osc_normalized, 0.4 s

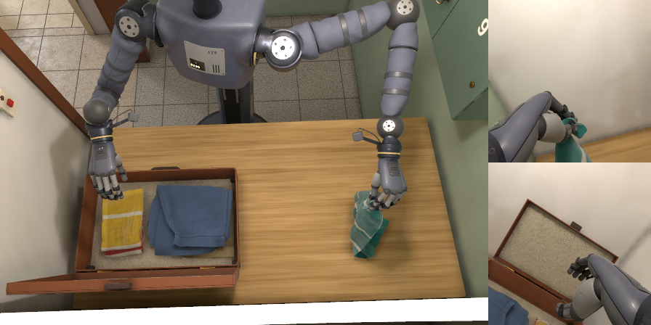R 540 -134 354, 41 29 -86, 82 29 49, 60, tips 15 9 124, 21 84 125, 4 84 125, -13 84 122, -27 86 109. L 402 579 352, 57 -8 -82, -76 -42 -49, 0, tips 16 -40 125, 22 -54 127, 7 -51 125, -12 -47 122, -27 -49 109. Base. Camera 750 318 1402, -33 -11 -94, -27 96 -2

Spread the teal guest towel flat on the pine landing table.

[-0.002, -0.013, -0.002, 0.000, 0.000, 0.000, -0.25, 0.000, 0.000, 0.000, 0.000, 0.000, 0.000, 0.000, 0.000, 0.000, 0.000, 0.000, 0.000, 0.000, 0.000, 0.000, 0.213, -0.173, 0.002, -0.011, -0.008, -0.107, 1.00, 0.000, 0.000, 0.000, 0.000, 0.000, 0.000, 0.000, 0.000, 0.000, 0.000, 0.000, 0.000, 0.000, 0.000, 0.000, 0.011, 0.000, 0.098]
